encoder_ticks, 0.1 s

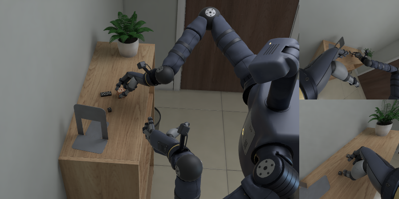R joints -54 129 46 120 40 -68 166, 608 -263 80, 67 32 -67, 44 -90 0, 20, tips 15 22 124, 16 71 125, 6 44 74, -10 40 66, -21 39 60. L joints 45 19 7 134 82 -97 90, 397 89 261, -19 -95 -23, -98 17 11, 96, tips 15 12 123, 21 -106 124, 4 -106 125, -13 -107 122, -28 -104 102. Torso joints 751. Camera 376 990 1150, 6 -75 -66, -100 -9 0
1432,3520,2568,3419,2499,1273,3937,20,15,22,124,16,71,125,6,44,74,-10,40,66,-21,39,60,2564,2263,2125,3572,2980,948,3071,96,15,12,123,21,-106,124,4,-106,125,-13,-107,122,-28,-104,102,751

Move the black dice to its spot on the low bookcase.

1414,3528,2564,3452,2476,1243,3975,20,15,22,124,16,72,125,7,44,74,-10,40,66,-21,39,59,2563,2263,2125,3571,2980,949,3070,96,15,12,123,21,-106,124,4,-106,125,-13,-107,122,-28,-104,102,751
